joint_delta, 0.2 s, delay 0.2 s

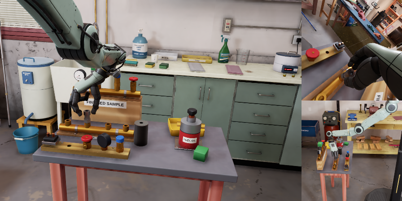R joints -12 45 37 33 -99 -118, 616 215 111, 0 0 -100, -64 77 0, 35, tips 20 29 149, 31 83 150, 8 84 149, -13 49 80. Torso joints 835. Base. Camera -210 -403 530, 87 35 -34, 39 -92 5

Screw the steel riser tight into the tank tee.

R500504490500505497499t500500500i500500500m500500500r500500500 B500500500
